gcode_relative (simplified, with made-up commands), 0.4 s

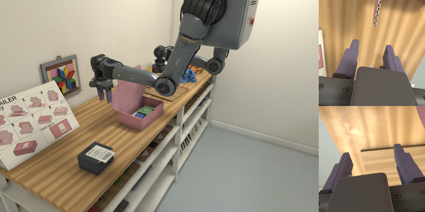R 434 -212 1019, -2 -4 -100, 100 -1 -2, 73. L 520 234 1049, 0 -9 -100, -100 0 0, 44. Base. Camera -234 1028 1586, 42 -78 -47, -87 -49 3

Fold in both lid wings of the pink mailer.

T1 G91 G1 X67.1 Y-21.6 Z25.4 A6.3 B-0.9 C0.4 S43.8
